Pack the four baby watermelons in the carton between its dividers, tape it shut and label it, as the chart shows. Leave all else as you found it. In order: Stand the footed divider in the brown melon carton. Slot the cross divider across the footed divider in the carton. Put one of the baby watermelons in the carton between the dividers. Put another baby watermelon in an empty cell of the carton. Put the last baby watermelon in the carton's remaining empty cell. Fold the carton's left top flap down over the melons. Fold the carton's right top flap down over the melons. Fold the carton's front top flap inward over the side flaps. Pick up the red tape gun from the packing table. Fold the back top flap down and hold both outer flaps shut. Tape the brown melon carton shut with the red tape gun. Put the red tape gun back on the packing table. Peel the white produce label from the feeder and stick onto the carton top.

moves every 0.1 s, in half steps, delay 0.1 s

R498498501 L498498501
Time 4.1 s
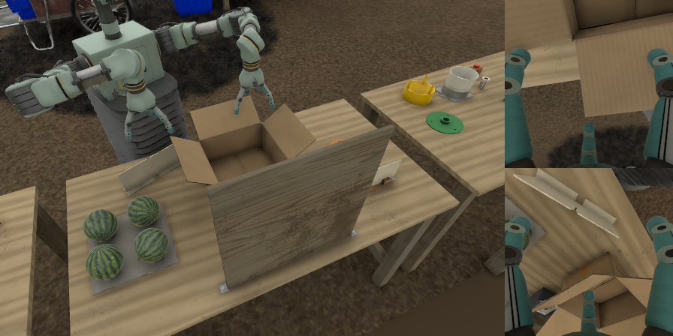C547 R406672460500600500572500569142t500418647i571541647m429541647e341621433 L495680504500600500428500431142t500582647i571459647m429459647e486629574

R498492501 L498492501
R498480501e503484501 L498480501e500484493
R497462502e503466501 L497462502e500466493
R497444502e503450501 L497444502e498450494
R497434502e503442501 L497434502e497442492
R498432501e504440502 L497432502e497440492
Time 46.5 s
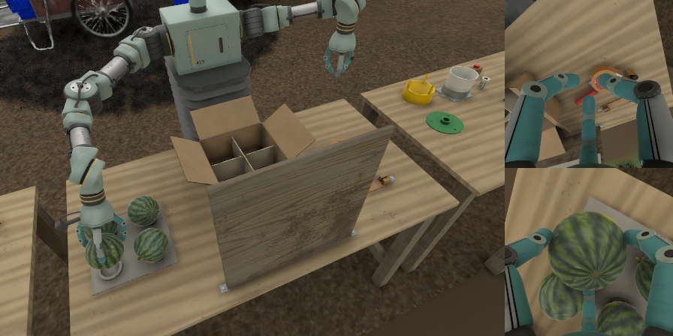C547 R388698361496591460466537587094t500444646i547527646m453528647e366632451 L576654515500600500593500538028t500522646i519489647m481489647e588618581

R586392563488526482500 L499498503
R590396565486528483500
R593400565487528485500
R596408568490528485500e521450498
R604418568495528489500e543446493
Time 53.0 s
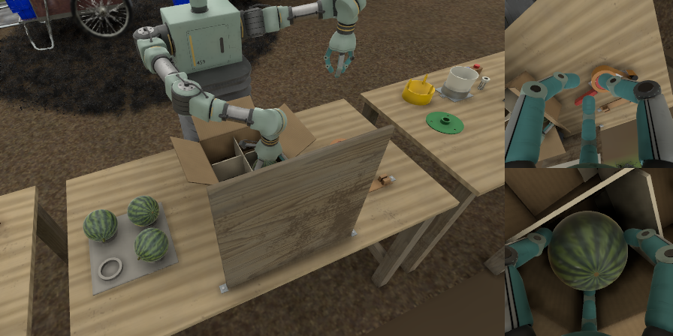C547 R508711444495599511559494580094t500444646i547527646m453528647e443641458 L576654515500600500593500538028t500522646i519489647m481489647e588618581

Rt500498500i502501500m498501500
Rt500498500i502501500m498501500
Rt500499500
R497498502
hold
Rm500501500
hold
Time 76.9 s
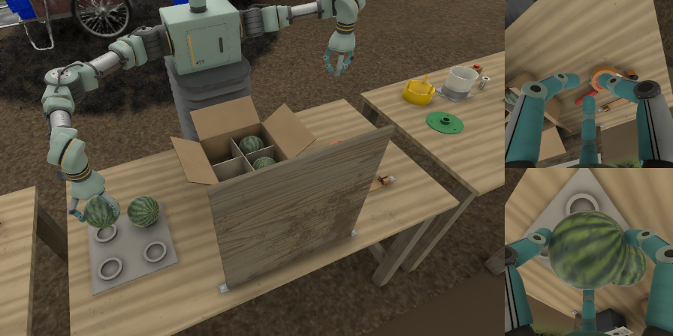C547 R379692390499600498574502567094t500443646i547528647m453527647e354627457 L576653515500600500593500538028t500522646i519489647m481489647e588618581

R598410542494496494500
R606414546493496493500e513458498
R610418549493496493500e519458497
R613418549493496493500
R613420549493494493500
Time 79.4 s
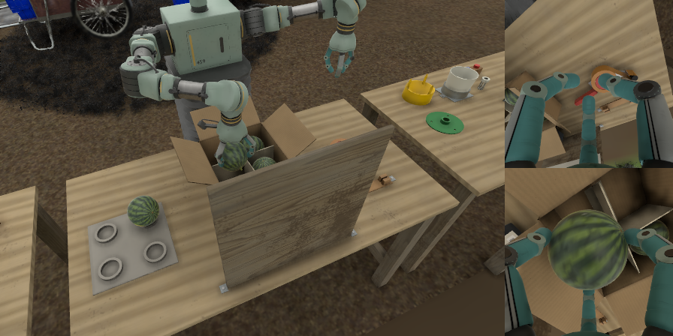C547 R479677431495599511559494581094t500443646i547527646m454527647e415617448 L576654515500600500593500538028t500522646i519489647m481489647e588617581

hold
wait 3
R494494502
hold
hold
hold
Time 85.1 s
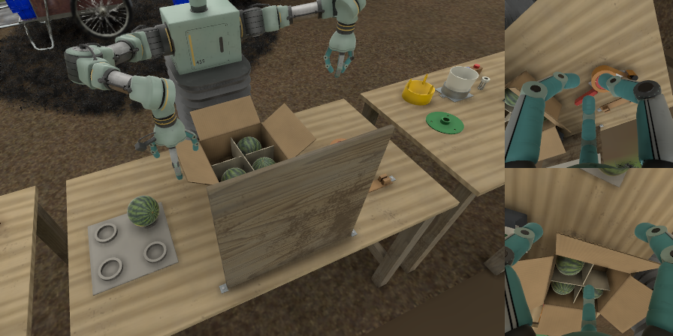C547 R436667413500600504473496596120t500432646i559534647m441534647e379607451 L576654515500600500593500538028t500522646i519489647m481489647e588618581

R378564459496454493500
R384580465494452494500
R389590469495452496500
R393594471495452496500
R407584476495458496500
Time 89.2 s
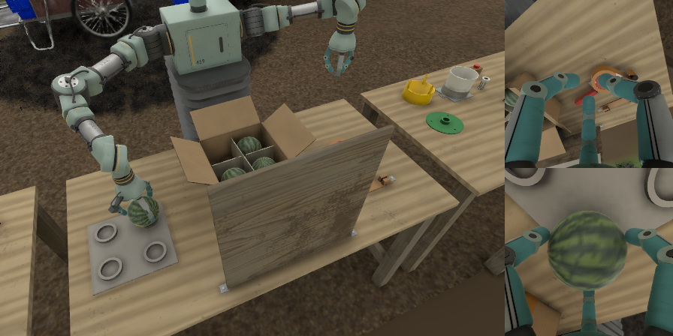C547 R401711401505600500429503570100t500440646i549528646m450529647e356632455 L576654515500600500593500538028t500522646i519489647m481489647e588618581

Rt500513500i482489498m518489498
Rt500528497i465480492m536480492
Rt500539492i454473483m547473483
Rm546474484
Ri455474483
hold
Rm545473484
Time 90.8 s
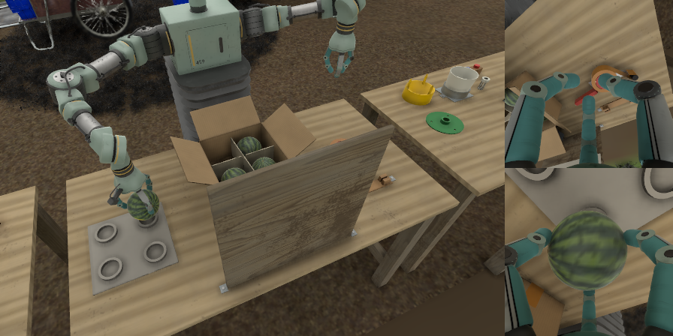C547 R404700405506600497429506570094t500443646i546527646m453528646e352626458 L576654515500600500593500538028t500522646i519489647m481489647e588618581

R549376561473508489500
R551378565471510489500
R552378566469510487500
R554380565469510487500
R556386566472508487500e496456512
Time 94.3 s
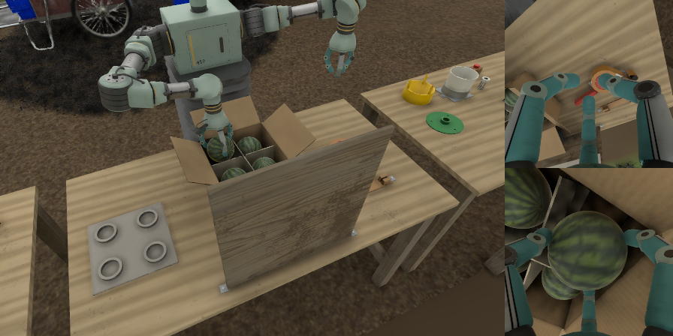C547 R464701463505599489460512591094t500443646i546527646m453528646e397628445 L576654515500600500593500538028t500522646i519489647m481489647e588618581

R499550503
R501544502
R500532500
R500526500t500528496i464480490m536478491
Rt500509500i487493499m513492499
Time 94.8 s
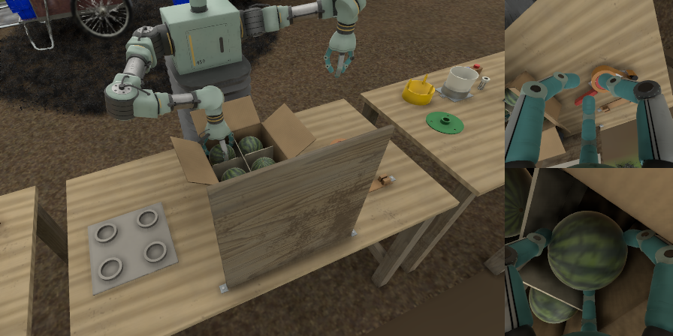C547 R465710463505599489460512591094t500443646i546527646m453528646e398634445 L576654515500600500593500538028t500522646i519489647m481489647e588618581

Rt500499500i501500500m499500500
Rt500498500i502501500m499501500
Rt500498500i502501500m499501500
Ri501500500
hold
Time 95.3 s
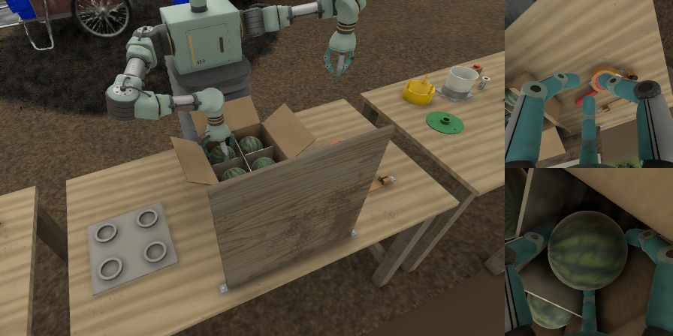C547 R465711463505599489460512591100t500440646i548529646m450529647e398635445 L576654515500600500593500538028t500522646i519489647m481489647e588618581

hold
hold
hold
hold
R496498501
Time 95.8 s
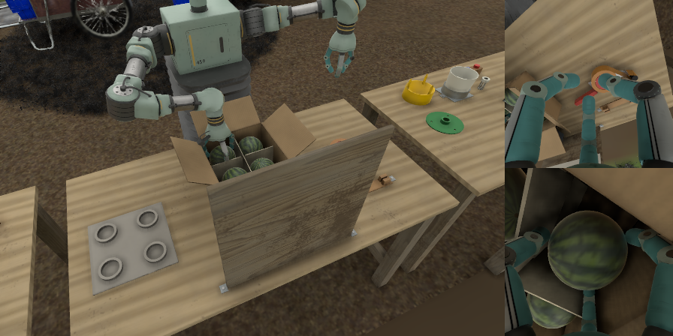C547 R465711463505599489460512591100t500440646i549529647m450529647e398635445 L576654515500600500593500538028t500522646i519489647m481489647e588618581

Ri501499500
R493498500
hold
hold
R496484501 L490502492496506501500t500504500i504498500m496498500
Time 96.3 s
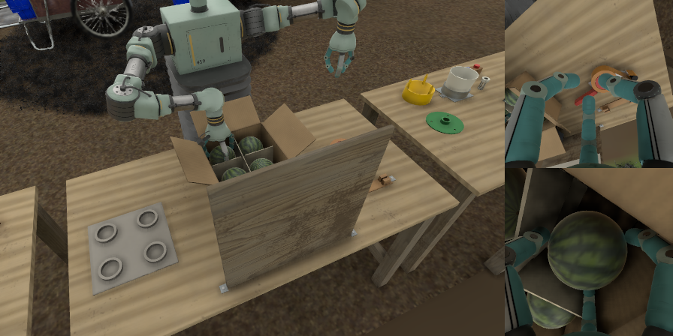C547 R465711463505599489460512591100t500440646i548529647m450529646e398635445 L576654515500600500593500538028t500522646i519489647m481489647e588618581

R496466501 L480508482492516503500t500512500i511494500m489494500
R497430499 L466522465486534507500t500520500i518490500m482490500
R496400498498498497500 L454534449480552509500t500525500i523487500m478487500
R495378489496498491500i503501500 L444544434476566514500t500525500i523487500m477487500
R492370481494498480500t500506500i497498500m504497500 L441550427474572515500
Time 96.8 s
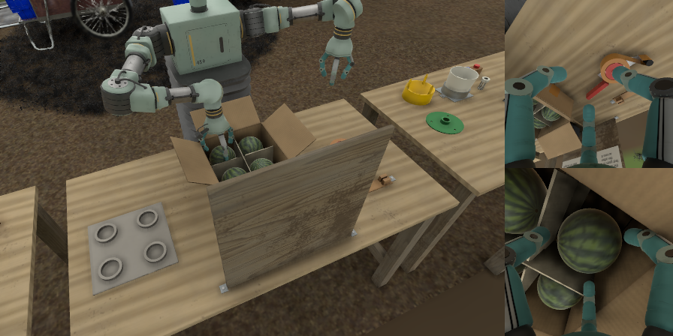C547 R465700463506599488460513591100t500440646i548528647m450529646e397630445 L571658509496600493598506518072t500545647i538478647m462478647e588620579

R480374470493498468500t500514500i490494500m510493500 L445554422473576518500
R463384463495498460500m510493500 L451558420472576516500
R439398459499496455500t500509500i490494500m510494500 L461562418470576513500
R419414458506496455500i496498500m504498500e319512550 L473566417466574511500
R398432456511496459500t500504500i496498500m505498500e314522568 L486572418463572510500
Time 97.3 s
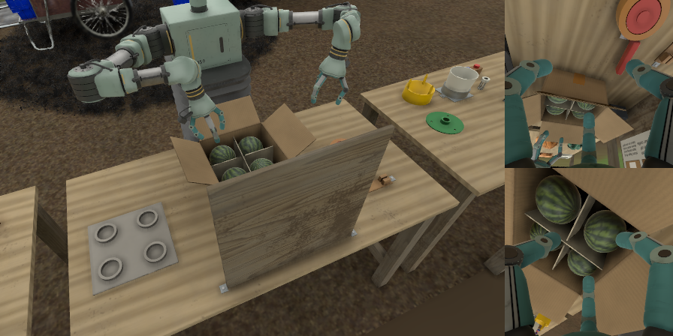C547 R458676455532594487463525590073t500454646i538522647m461522647e370621450 L561671491476595481590515459100t500558647i550471647m450471647e588629570

R382448454514496467500t500504500 L498578422462566509500
R378462448514498471500t500504500i494496499m506497499 L504582435467552508500
R383476444513498477500t500514497i481489494m518489495 L505582451473538506500
R402500448508498483500t500505499i494497499m506497499 L498580468482522505500
R428524457504498488500t500498501i505503501m496502501 L490574482489512502500
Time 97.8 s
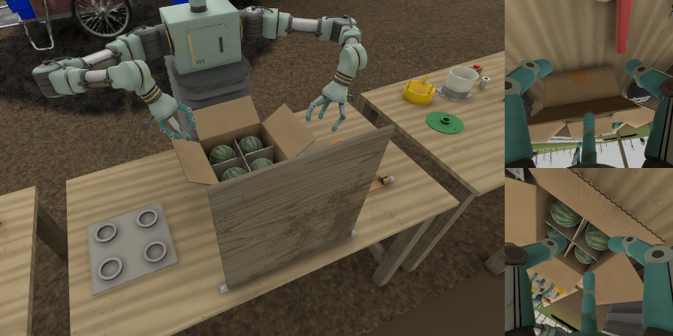C547 R437668446549587495466524591050t500464645i527515644m473516644e343625464 L560686478463589473570508429100t500558647i550471647m450471647e588637565

R462548475t500493502 L487558492
R490560492 L488540496
R509556503 L492520498
R516542509
R513522508 L498502501
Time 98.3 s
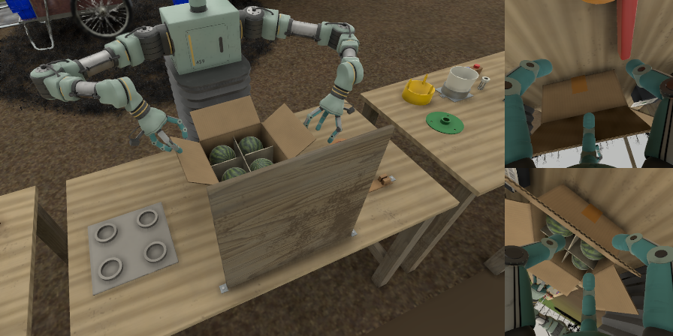C547 R432679442552585496467524591065t500459647i536520646m465520646e335632470 L558696476461588472568507427100t500558647i550471647m450471647e587643563

hold
hold
R499500503
hold
hold
hold
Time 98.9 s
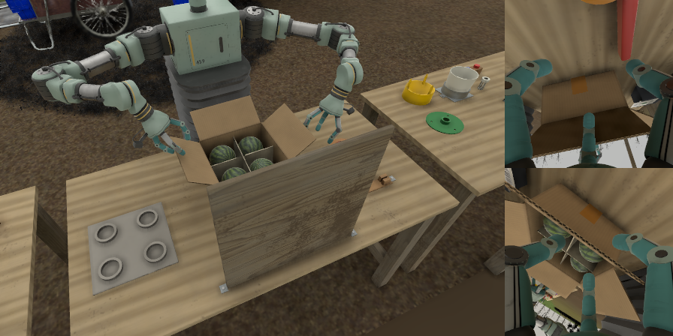C547 R433680443552585496467525591066t500459647i536521646m465520646e336632469 L558696476461588472568507427100t500558647i550471647m450471647e587643563

hold
R501496502
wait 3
R499498503 L496496501
L489492498
L478482493502500499500
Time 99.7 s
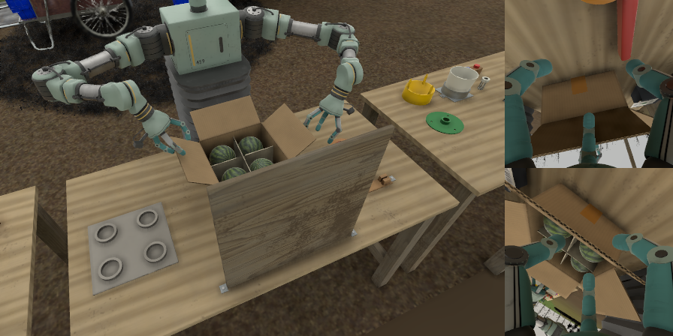C547 R433680443552585496467525591066t500459647i536521646m465520646e336632469 L558696476461588472568507427100t500558647i550471647m450471647e587643563

R499498503 L469468487502500496500
R503498505 L459446482504500492500
R509496506 L450428476508500487500
R519488511497500502500 L432416467512500482500
R530478516497500507500 L417416459515500475500
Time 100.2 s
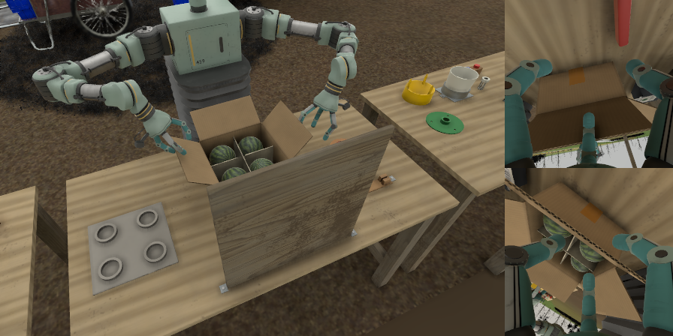C547 R435680443552585496467525591066t500459647i536521646m465520646e337632468 L550686472467591475568505427099t500558647i550471647m451471647e585637555

R543464524493502514500 L403428452517500472500
R555452531490504521500e577452446 L395444448520502469500
R573448540489504529500i499500500e613434431 L393466445520506469500
R586452548486504536500e645420426 L397488444520508472500m498499499
R599466556487504538500e674420428 L404510447520512472500m497499499
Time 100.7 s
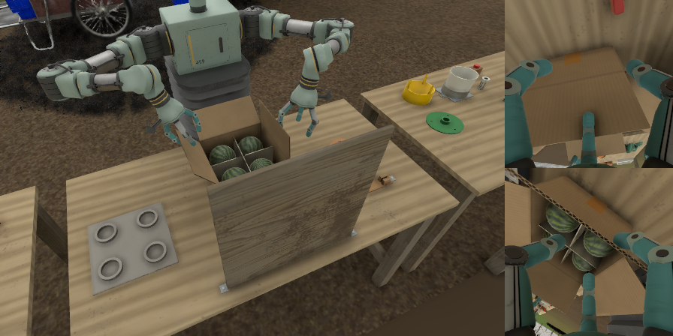C547 R444673448541591491465525590067t500459647i538520647m465520646e348626460 L532676463483598487567502426099t500558647i550471647m451471647e577627535

R606482561486504536500i497501500e689426440 L413530450519512475500
R607502565489504529500i496501500 L423546458515514475500
R604518565490504524500i495501500 L434558463510514479500m495499500
R593538563492504520500 L448564470505514482500m493500500
R585554558491502516500i495502500 L463562477502512484500m492500500
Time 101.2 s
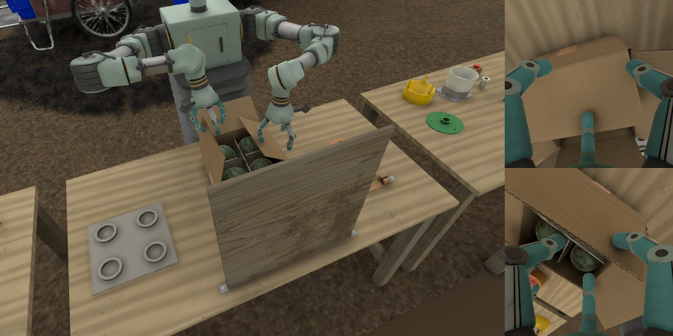C547 R466673460518597482462524589066t500459647i537519647m465520646e390612448 L516685453501600499560499420098t500558647i550471647m453471646e557624510

R574568552493502512500 L475550485499510488500m492500500
R561578548494502509500 L484536491m492499500
R546580539i495503499 L492520496499504496500
R532574529497502502500
R518558519497500502500i495503499
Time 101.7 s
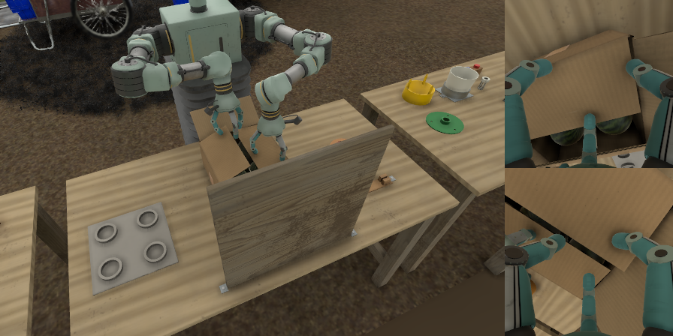C547 R477686468511597478461525589066t500459647i536520646m465520646e409616447 L513692450506600499556496417101t500558647i550471647m447471646e553627506

R509540513i496503500 Lm498499500
R504522509
R501510504i498502501 Lm499499500
Ri499502501 Lm502500500
Ri500502501m498501501 Lm504500500
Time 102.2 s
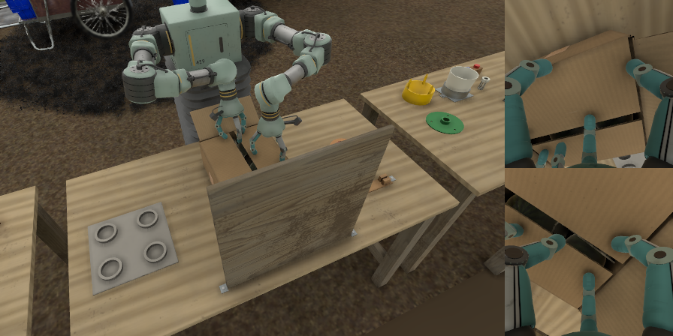C547 R479693470510597477461526588063t500459647i533521646m466520646e415621448 L513693450506600499556496417102t500558647i550471647m446470646e552627506

Ri501502501 L499496503
Rm497502501
Ri502501500 Lm501501500
L498494501
Ri503501500m496502501 L504484495497502502500
L509466484494504506500
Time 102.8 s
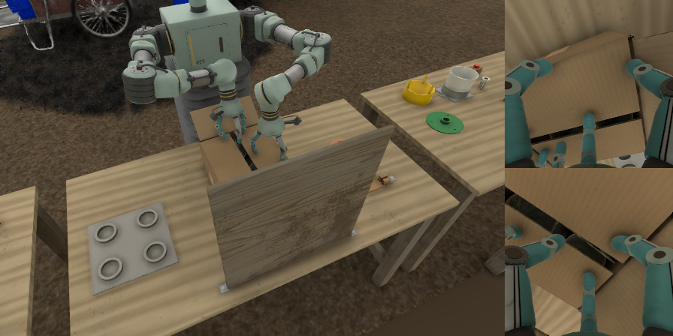C547 R479693470510597477461525588064t500459647i533521646m466520646e415621448 L513692450506600499555496417100t500558647i550471647m449471646e552627506

Ri503501501 L519438468490510509500
Ri504501501m495503501 L529414449486514515500
L542408426482518520500
Ri504501501 L553420406482518520500
L560442392482518520500
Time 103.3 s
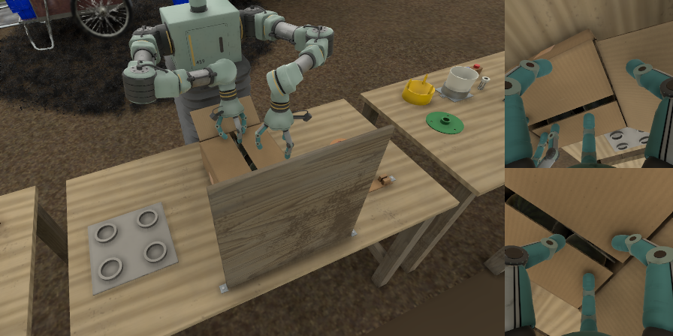C547 R479693470510597477461526588065t500459647i534521647m464520647e415621448 L519678438495599490548493413100t500558647i550471647m449471646e553621508

Ri504501500 L560470389482516517500
L550504410485512513500
Ri504501500 L533534442
L514556478493504504500
R498500501 L499560506
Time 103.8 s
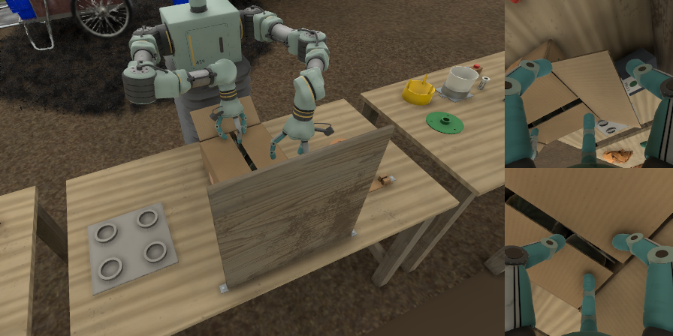C547 R479693470510597477461525588067t500459647i536521646m464521647e415621448 L527679422485597483542490410100t500558647i550471647m449471646e546625502

Ri503501501 L491542526
L482514538501500502500
Rm498502501 L479478548502500503500
L473452557504502507500
Ri502501501 L466436574506502508500t500498500
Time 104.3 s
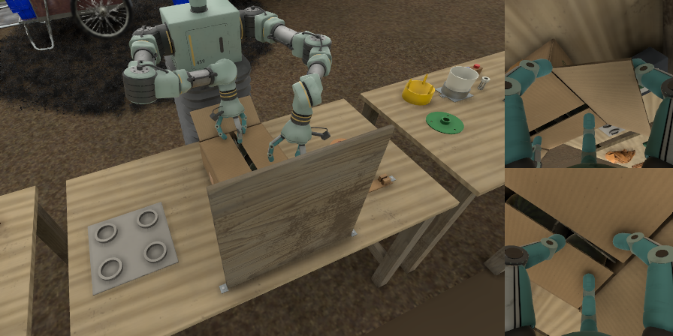C547 R479693470510597477461525588067t500459647i537521647m464521647e415621448 L525681428484597483541491409102t500561646i550471647m449471646e553626507

Rm498501500 L458436588508502512500
Ri501501501 L453448602506502513500t500495500
Ri501501500m499501500 L450466608507502514500
L451486610507502514500t500495501
R496498501 L455502608510502515500t500495501
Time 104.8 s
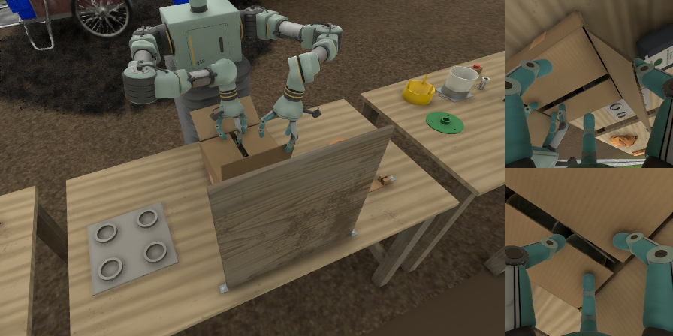C547 R479693470510597477461525588067t500459647i537521647m464521647e415621448 L517672445477596486541496409101t500559646i550471647m449471646e562623515

R491488501i500501500 L457520601510502515500
R482474502 L460536595510502515500
R466446504m500501500 L465552584511502509500
R446422503t500495500i504503500m497503500 L467564573511502505500
R428406493503500501500t500487500i511506500m490506500 L472572558512502499500t500496500
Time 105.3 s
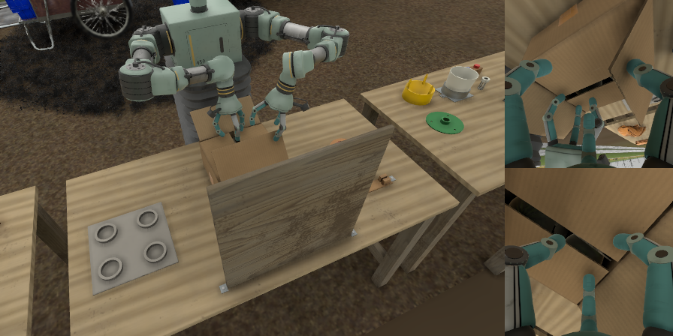C547 R476686470510597477461526588069t500458647i537522647m463522647e411617448 L509679465468594492540506408100t500559647i550471647m449471646e571631524

R409406484509500503500t500480500i517510500m483509500 L478572542509502496500
R394414468514500507500t500476500i522512500m479512500 L483562528509502496500t500495500
R383424456520500508500t500474499i523513499m477513499 L488548518508500494500t500494500
R376432449521500510500t500481500i519511499m481511499 L493526512
R375434444523500509500 L498504508
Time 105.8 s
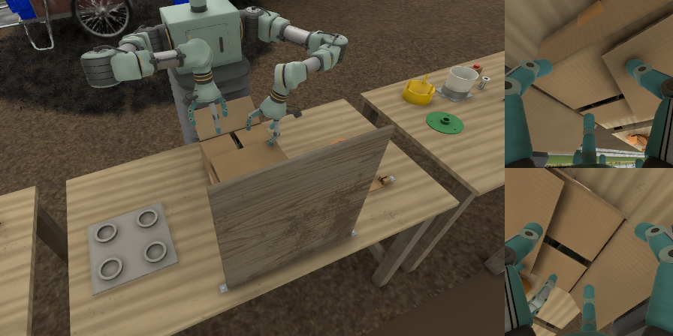C547 R457671465507599484460517590129t500427647i563536647m437536647e391609449 L506690471470595497539509408099t500557646i550471647m449471646e571636525

R379438446521500510500t500493500 L509470510
R387442451521500510500 L520442515
R409452462516500509500t500498499 L533418524502500499500t500499500
R434464474512500507500 L545406535501500494500
R462478487t500501500 L559408547502502489500t500501500
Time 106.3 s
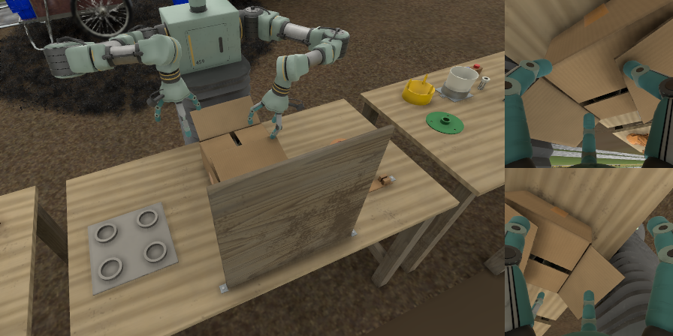C547 R434660455501600499460501591142t500418646i571541646m429541646e363605457 L510680474472596498540510409098t500555647i550471647m449471646e573630528

L572414560502502482500
R494494499 L584424571503500476500t500502500
L593430580503500472500t500502500
L595436580501500470500t500502500
L591442578501500470500
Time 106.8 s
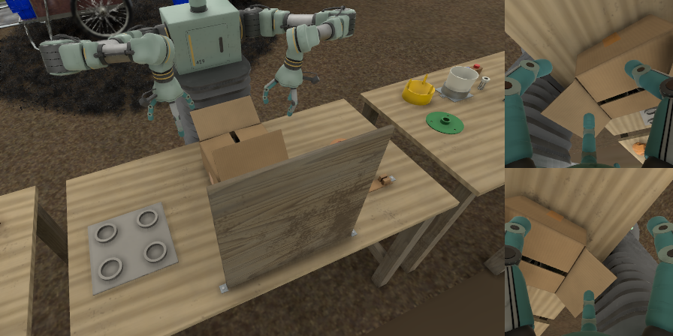C547 R431659454500600500460500591142t500418647i571541646m429541646e361604458 L527665487487599499540504409099t500557647i550471647m449471646e579616542

L574452563502500474500
L553464546502500482500
L531480528502500489500
hold
hold
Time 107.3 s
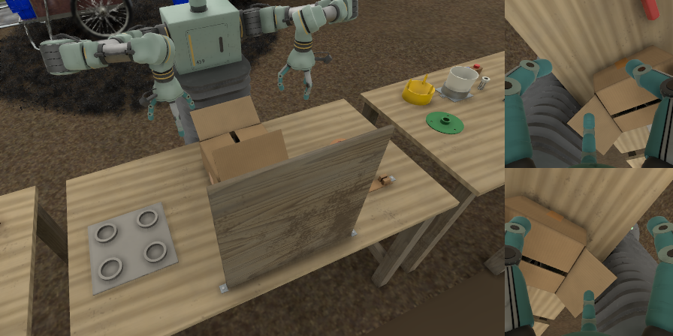C547 R432658454500600500460500591142t500418647i571541646m429541646e361604458 L538659496499600500541500409100t500557647i550471647m449471646e581610551

hold
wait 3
Rt500498499i501501499m499501499
Rt500491495i508505496m492504496
Rt500481488i517510489m483509489
Rt500477484i521512485m479512485
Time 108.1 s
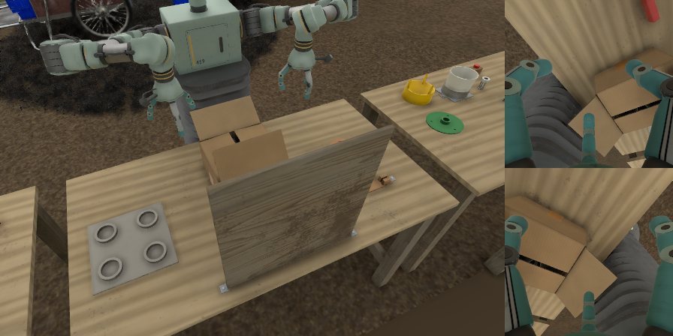C547 R432659454500600500459500591142t500413644i575544644m425543645e362604458 L539659496500600500541500409100t500557647i550471647m449471646e581609551

Rt500481485i518510486m482511486
hold
Rt500496496
hold
hold
B500503500
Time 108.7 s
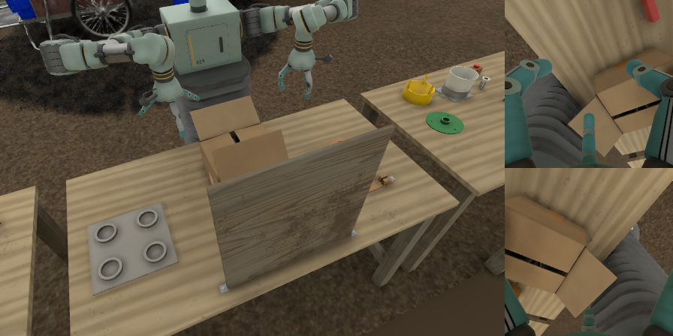C547 R432659454500600500460500591142t500391627i596555629m404556629e362604458 L539659496500600500541500409100t500557647i550471647m449471646e581609551

B500512500
B500525501
B500538502
B500549502
B500556502
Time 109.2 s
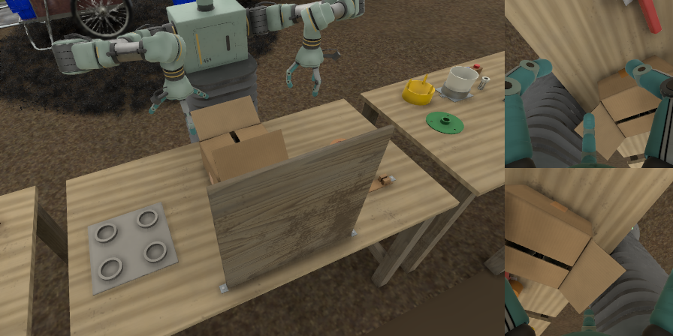C547 R442659458500600500459500591142t500391627i596555629m404556629e371604461 L549658501500600500541500409100t500557647i550471647m449471646e590609556

B500560502
B500560502
B500556502
B500550502
B500542502
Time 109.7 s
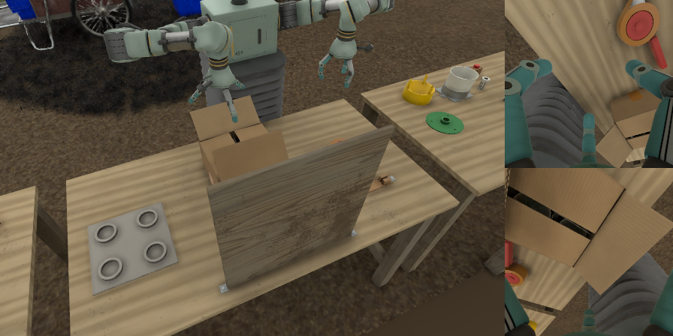C547 R473658471500600500459500591142t500391627i596555629m404556629e400604473 L580659515500600500542500409100t500557647i550471647m449471646e619609569

B501531501
B501518501
hold
hold
hold
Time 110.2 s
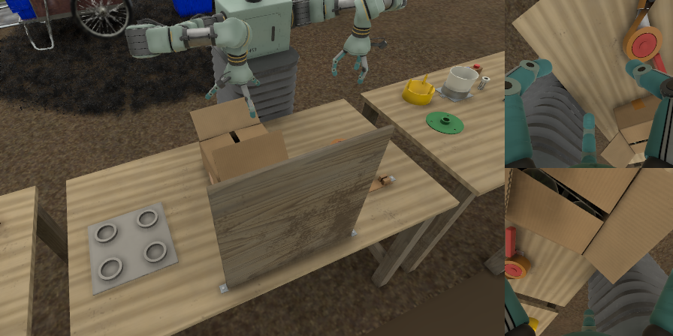C547 R484659475500600500458500591142t500391627i596555629m404556629e413604478 L591659519500600500542500409100t500557647i550471647m449471646e632609574

hold
hold
hold
hold
L498496501
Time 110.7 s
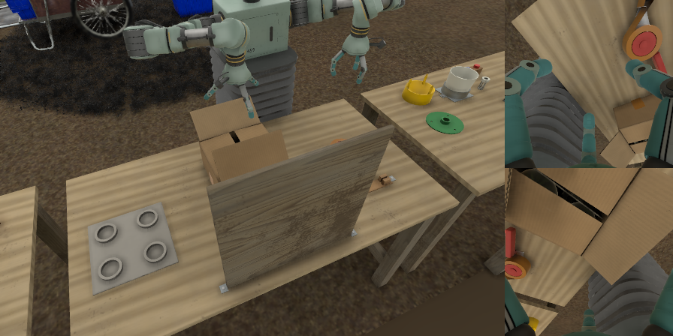C547 R484658475500600500458500591142t500391627i596555629m404556629e414604478 L590659519500600500542500409100t500557647i550471647m449471646e632609575

hold
hold
hold
hold
R513502498498508501500
